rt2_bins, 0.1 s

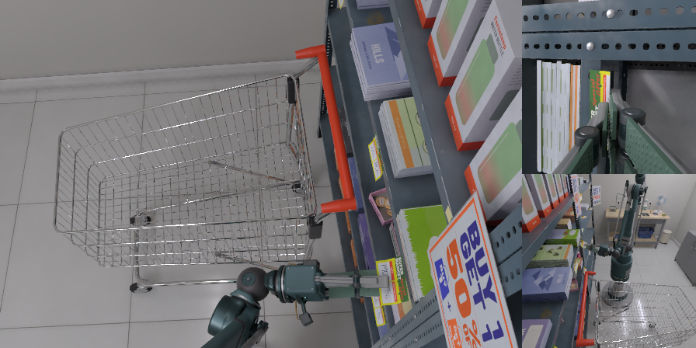R -105 -474 1169, -75 -62 24, -17 -17 -97, 0. Camera -153 -134 2381, 33 -27 -91, -73 -68 -6

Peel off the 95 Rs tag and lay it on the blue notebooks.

0 136 131 128 128 125 118 255
